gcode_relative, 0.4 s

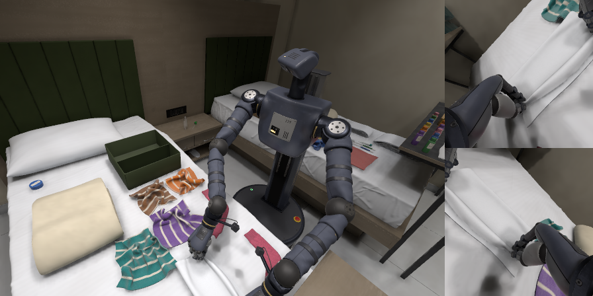R 680 46 600, 0 0 -100, 100 10 0, 0, tips 18 39 125, 22 53 126, 8 51 126, -12 47 122, -28 49 109. L 707 294 600, 0 1 -100, -95 31 0, 0, tips 17 -38 125, 22 -53 127, 5 -51 126, -12 -47 122, -28 -49 109. Base. Camera 998 371 1437, -64 -53 -56, -68 73 7

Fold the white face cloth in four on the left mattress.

T1 G91 G1 X-4.0 Y0.2 Z1.4 A0.0 B0.0 C0.0 S16.8
T1 M100 (thumb) -6.8 -59.8 25.2
T1 M100 (index) 2.8 44.2 13.8
T1 M100 (middle) 0.9 30.5 6.8
T1 M100 (ring) -1.2 26.0 0.2
T1 M100 (little) -1.3 23.7 1.2
T2 G91 G1 X-4.7 Y0.8 Z0.7 A0.0 B0.0 C0.0 S17.9
T2 M100 (thumb) -6.5 58.6 24.5
T2 M100 (index) 3.2 -44.2 13.4
T2 M100 (middle) -1.3 -33.4 6.9
T2 M100 (ring) -1.2 -28.2 2.2
T2 M100 (little) -1.3 -23.7 1.2
